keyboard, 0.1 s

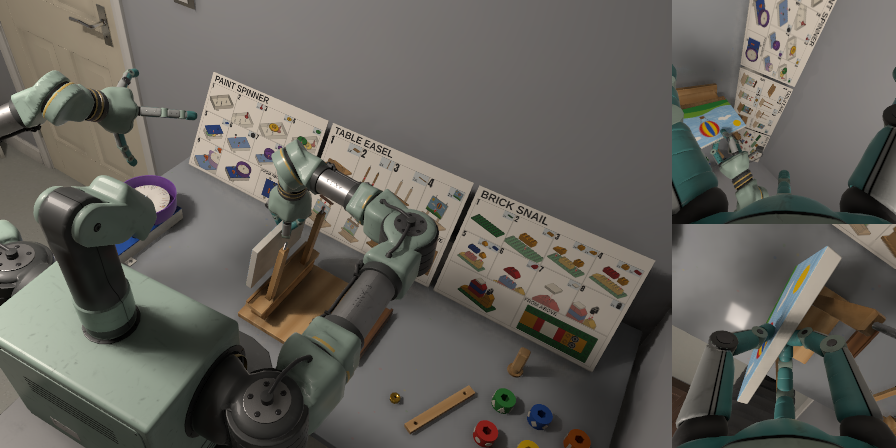R -52 884 892, -8 96 26, 82 21 -53, 9, tips 0 -20 146, 6 6 143, -7 6 143. L -336 686 1000, 50 57 65, -44 -48 76, 142, tips 0 109 127, 95 -55 129, -94 -54 130. Camera 1129, 5 70 71, 100 -7 0

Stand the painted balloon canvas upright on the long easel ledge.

R> d2 x2 L> d2
